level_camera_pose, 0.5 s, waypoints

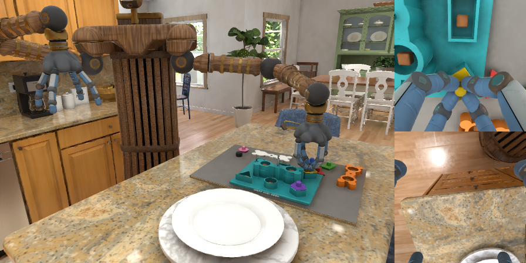R -478 191 988, 0 100 0, 100 0 -1, 195, tips 0 -110 179, 109 0 179, 0 109 179, -109 0 179. L 427 467 981, 0 100 0, -22 0 98, 12, tips 0 16 178, 16 0 177, 0 -16 178, -17 0 176. Base. Camera 543, -1 31 95, 100 3 0
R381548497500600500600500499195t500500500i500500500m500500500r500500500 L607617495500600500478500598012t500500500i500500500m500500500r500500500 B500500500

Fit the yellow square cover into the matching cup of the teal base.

R380548497500600500600500499195 L607617495500600500478500598017t500503500i502500500m500497501r497500501
